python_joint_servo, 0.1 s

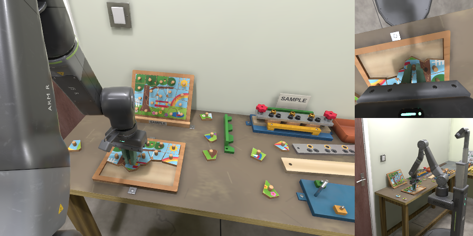R joints -14 39 112 0 30 -161, 430 24 835, 0 0 -100, 10 100 0, 11. Torso joints 449. Base. Camera 27 -186 1331, 79 12 -60, 16 -99 2
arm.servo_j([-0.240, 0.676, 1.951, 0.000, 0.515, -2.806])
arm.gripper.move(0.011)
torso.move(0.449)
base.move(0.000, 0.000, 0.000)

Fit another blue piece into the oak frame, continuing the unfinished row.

arm.servo_j([-0.240, 0.679, 1.948, 0.000, 0.516, -2.806])
arm.gripper.move(0.023)
